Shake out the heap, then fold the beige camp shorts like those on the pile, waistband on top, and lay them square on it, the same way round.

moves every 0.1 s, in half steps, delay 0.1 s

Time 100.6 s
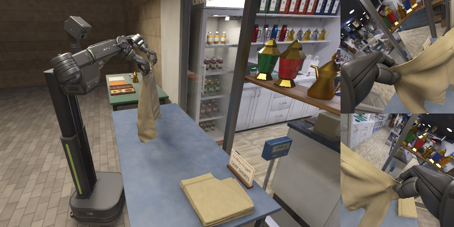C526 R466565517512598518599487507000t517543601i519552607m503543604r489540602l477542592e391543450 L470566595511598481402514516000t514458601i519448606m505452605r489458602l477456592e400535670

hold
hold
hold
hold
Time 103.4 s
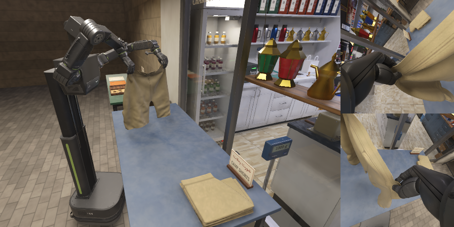C526 R431579582482594529587529461000t517543601i519552607m503543604r489540602l477542592e403511508 L489579632521597515434502575000t514458601i519448606m505452605r489458602l477456592e400549676

R455524596508520510500e528540589 L503522524515526489500
R460522590508520510500 L501522520513524489500
R464522582509520512500 L499522516513524489500
R469520572509520512500 L497520512513524489500
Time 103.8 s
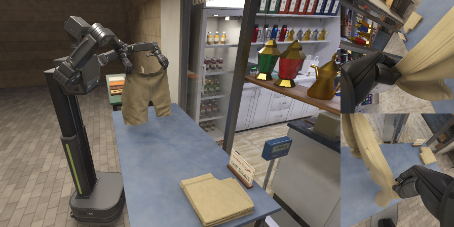C526 R424583598480592534581535453000t517543601i519552607m503543604r489540602l477542592e406516522 L491583636528594519445500584000t514458601i519448606m505452605r489458602l477456592e400552677

R473520559509520512500 L494518510515526489500
R480520543508520510500 L494518506515526489500
R485518529508520510500 L494518504513524489500
R491516514 L494516500510518494500
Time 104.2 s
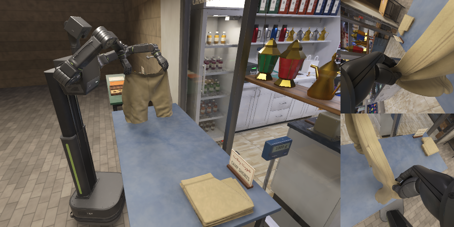C526 R419586610479589540573542446000t517543601i519552607m503543604r489540602l477542592e407519532 L491586639536591522457496590000t514458601i519448606m505452605r489458603l477456592e399554678

R494514506e512518509 L496514498
R496514500e516522505 L496514496
R496516496e520524501 L498516496
R500522490 L500520490
